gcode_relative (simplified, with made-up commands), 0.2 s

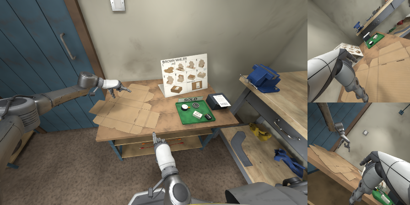R 375 -67 102, 67 4 -74, 74 5 67, 73, tips 9 -10 133, 17 110 135, 7 47 80, -11 44 71. L 760 110 136, 16 -31 -94, -7 94 -32, 74, tips 9 10 133, 17 -112 134, 6 -47 80, -11 -44 71. Base. Head -9 46. Camera 134 -13 671, 69 -12 -72, -16 -99 0

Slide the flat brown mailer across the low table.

T1 G91 G1 X-0.2 Y-0.3 Z0.1 A0.0 B0.0 C0.0 S72.9
T2 G91 G1 X-11.4 Y12.8 Z-6.6 A7.5 B2.8 C-6.9 S73.9
